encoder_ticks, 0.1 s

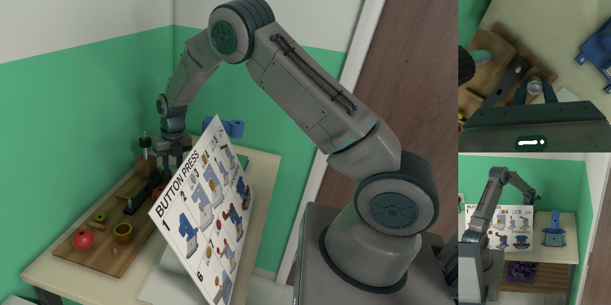R joints 14 54 -16 88 19 41 6, 581 -243 54, 0 0 -100, -70 -72 0, 31. Torso joints 593. Base. Camera 256 434 594, 18 -83 -52, -96 -27 11
2212,2657,1870,3054,2265,2511,2112,31,593,0,0,2048

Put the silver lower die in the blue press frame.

2203,2603,1856,3060,2249,2559,2119,21,593,0,0,2048
